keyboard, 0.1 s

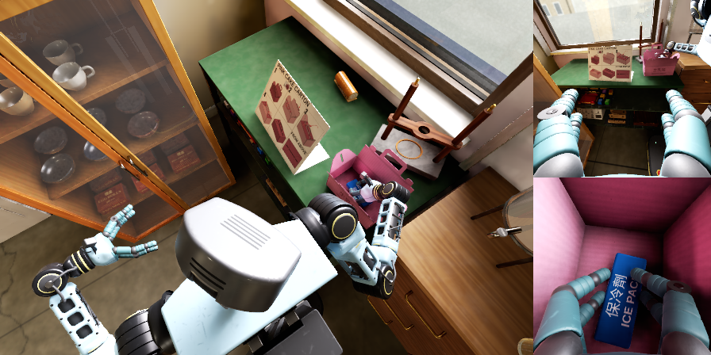R 302 1032 414, -30 85 42, 76 -5 65, 25, tips 19 -23 129, 19 19 129, -19 31 131, -19 -31 131. L -421 701 181, 71 32 63, 63 11 -77, 112, tips 19 66 131, 19 -66 131, -19 -66 131, -19 66 131. Base. Camera 1065, -7 90 43, 100 8 0

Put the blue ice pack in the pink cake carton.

R> x1
